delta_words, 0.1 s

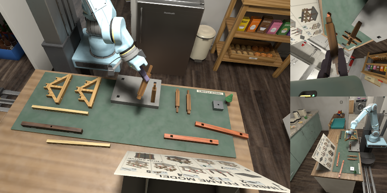R 18 518 477, 54 77 -34, -31 56 77, 17. Camera 727, 3 80 60, 100 -4 0

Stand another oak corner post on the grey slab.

R left 26 down 4 tipaway 6 cw 4 tipright 6 close 17
